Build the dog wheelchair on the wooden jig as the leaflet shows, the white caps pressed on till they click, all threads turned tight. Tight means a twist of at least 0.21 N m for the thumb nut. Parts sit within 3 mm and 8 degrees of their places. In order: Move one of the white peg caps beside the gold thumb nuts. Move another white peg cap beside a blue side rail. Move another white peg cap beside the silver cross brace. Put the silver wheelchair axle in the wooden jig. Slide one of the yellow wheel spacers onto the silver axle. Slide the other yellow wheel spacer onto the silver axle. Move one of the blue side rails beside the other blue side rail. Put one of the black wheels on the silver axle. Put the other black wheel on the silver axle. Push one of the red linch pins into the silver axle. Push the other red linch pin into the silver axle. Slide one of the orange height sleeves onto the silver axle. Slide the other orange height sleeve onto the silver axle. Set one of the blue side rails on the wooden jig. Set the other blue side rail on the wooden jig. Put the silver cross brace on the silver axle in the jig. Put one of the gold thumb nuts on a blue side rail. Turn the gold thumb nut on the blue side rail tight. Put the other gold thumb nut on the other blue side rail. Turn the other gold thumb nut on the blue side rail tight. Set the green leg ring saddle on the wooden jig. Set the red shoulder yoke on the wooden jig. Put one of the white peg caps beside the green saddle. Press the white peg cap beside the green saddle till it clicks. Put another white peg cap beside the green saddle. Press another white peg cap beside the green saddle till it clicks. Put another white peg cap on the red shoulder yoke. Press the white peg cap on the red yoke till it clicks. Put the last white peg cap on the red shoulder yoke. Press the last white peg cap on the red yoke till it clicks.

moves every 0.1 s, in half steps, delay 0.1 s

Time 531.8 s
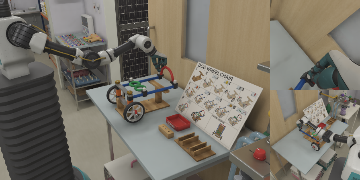C525 R531644616509600497575495566000t515544623i524548625m505547623r490541562l478540556e436611576

R500526500
R500512500
R499500498
R497490499
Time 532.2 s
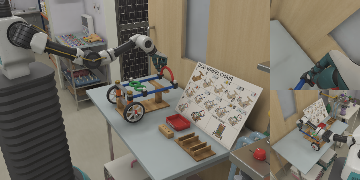C525 R531644616508600497575496566000t515543623i524548625m505547624r490540562l478539556e437610576

R495490498
Rt501506498i499498499
R493492499t501507498m500498499
Rt501508497m500497498
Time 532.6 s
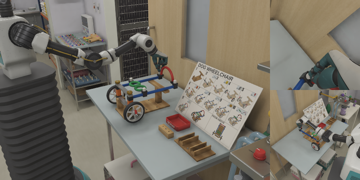C525 R531644616507600496575497566000t515543624i523548625m505548624r490540562l478539556e437611575

Rt502510496i499497498
hold
Rt502511496i499498499m500496498r500501499l501500499
Rt501506497i499500499m500500499r500501500l501500500
Rt501495500i501509501m501509501r500500502l500500502
Rt501485501i502516500m501517501l500499502
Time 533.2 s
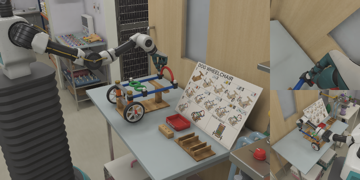C525 R531643616507600496575497566000t515543623i523548625m506548624r490541562l479539556e436611575

Rt500483502i501516501l500500502
Rt500487501i500513500m500511501r500500502l500500502
hold
hold
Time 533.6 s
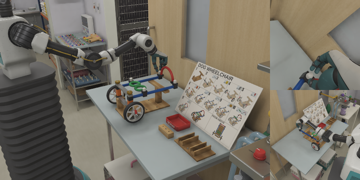C525 R531643616507600497575497566022t515528624i524565626m507565625r490541564l479539558e436611575

Rm500501500
hold
hold
R496504500
R496514500
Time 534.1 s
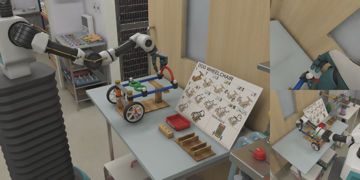C525 R531643616507600497575497566026t515526624i524567626m506567625r490541566l478539559e436611575

R496518500
R498514501
R498508501
hold
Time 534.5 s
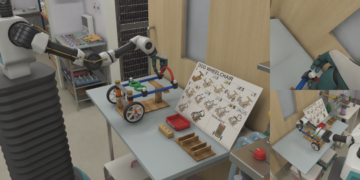C525 R531647616507600497575497566026t515526624i524567626m506567625r490541566l478539559e436612575

R496496500
Rt500503500i500495500m500496500
Rt500504500i500494500m500495500
Rt500504500i500494500m500495500
Rt500504501i500494500m500494500
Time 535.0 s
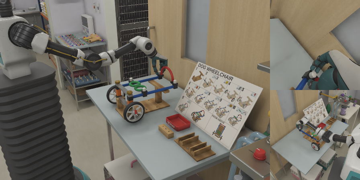C525 R531647616507600497575497566021t515528624i524564626m506564626r490541566l478539559e436612575

Rt500503500i500494500m500495500
Rt500504500i500493500m500497500
Rt500506499i500499499m500500499
hold
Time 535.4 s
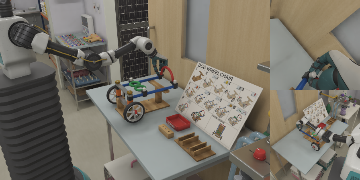C525 R531647616507600497575497566011t515533624i524558627m506560626r490541566l478539560e436612575

Rt500502499i499495498m500497498
Rt500506498i498490498m500493498r500500499l501500499
Rt501511496i498488497m499490497r500500497l501500497
Rt501513496
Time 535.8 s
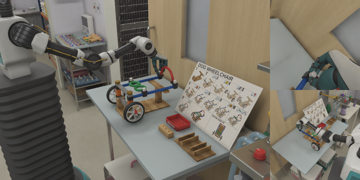C525 R531648616507600497575497566009t515534624i524557626m506559625r490541565l479539559e436612575

Rr500500497
Rr500500497l501500498
Rl501501498
Rr500500497l500500498
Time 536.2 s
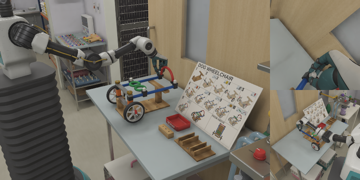C525 R531648616507600497575497566007t515535624i525556626m506558625r490541562l479539556e436612575

Rl500500498
Rr499500497l500500498
hold
R495492498
Rr500501498l500501499
hold
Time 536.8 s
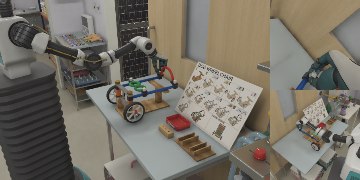C525 R531647616507600497575497566007t515535624i525556626m506558625r490540558l479540553e436612575

R497494499
Rr500502499l500501499
hold
hold
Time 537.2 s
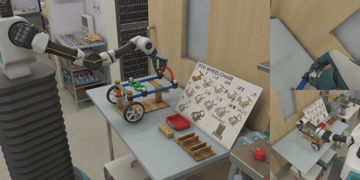C525 R531647616507600497575497566007t515534624i525556626m506558625r490543556l478541551e436612575

hold
R496496500t501511496i498492497m500495497
Rt500505499i499497499m500498499
Rt500499500i500501500m500501500
R495496498t500497500i500503500m500503500
Rt500495500i500504500m500504500
Rt500491500i501513500m500509500r500499504l501498502
Rt500495500i500512499l501497503
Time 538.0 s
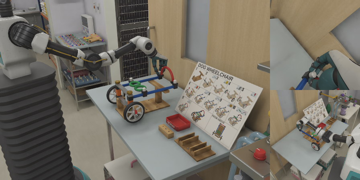C525 R531647616507600497575497566015t515531624i525560626m506562626r490543556l478541551e436612575

Ri499507499m501504500r500498507l500498505
Ri498500500
Ri499498500r500501503l500500503
Rr500500502
